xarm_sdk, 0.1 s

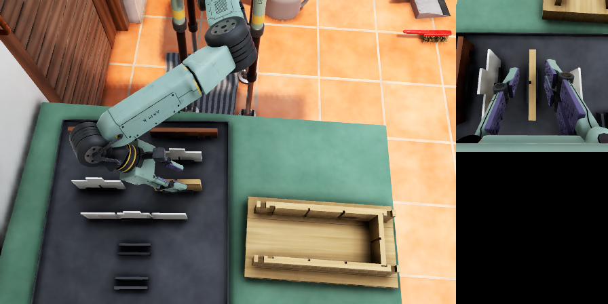R 778 -53 105, -4 60 -80, 100 7 0, 38. Base. Camera 1089 78 1048, -38 -1 -93, -7 100 2
arm.set_servo_cartesian([777.7, -53.2, 105.0, 179.9, -37.1, 93.9])
arm.set_gripper_position(271)
base.move(0.0, 0.0, 0.0)

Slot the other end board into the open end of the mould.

arm.set_servo_cartesian([778.4, -53.9, 74.2, 180.0, -37.1, 93.9])
base.move(0.1, 0.0, 0.0)
